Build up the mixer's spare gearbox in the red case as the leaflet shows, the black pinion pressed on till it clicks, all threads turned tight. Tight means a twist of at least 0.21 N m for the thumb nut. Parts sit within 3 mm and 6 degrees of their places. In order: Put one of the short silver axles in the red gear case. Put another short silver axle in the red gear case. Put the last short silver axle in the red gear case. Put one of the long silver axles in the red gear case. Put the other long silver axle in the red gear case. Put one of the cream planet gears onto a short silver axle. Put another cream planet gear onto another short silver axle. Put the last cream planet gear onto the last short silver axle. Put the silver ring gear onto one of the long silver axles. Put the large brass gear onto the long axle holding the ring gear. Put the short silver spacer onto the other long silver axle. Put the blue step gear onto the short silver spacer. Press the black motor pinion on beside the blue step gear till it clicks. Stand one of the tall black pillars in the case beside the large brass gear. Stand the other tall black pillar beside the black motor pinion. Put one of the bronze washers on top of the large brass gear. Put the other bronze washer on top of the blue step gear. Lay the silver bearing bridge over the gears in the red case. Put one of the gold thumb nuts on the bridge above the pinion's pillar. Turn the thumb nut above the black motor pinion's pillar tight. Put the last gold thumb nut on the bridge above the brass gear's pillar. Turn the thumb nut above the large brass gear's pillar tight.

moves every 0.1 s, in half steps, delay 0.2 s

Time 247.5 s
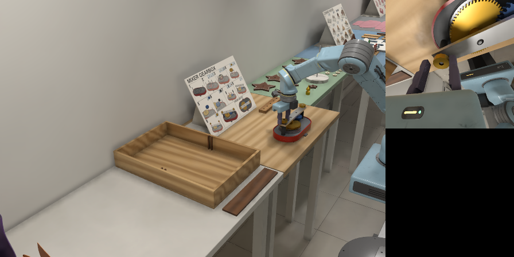C527 R596691630500600500578500562040e635603569

R500498507500470500500
R495500507500448500500
R491500508500422500500
R488500507500402500500
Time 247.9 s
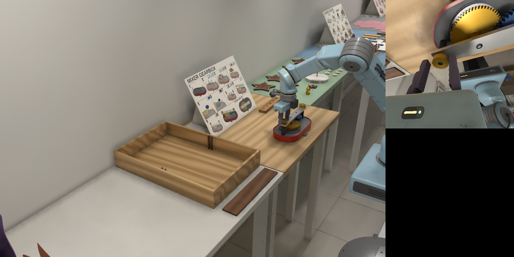C527 R595691631500600500562500579040e637601573

R484500505500394500500
R482500501500392500500
R483498498500390500500
R485500495499392498500
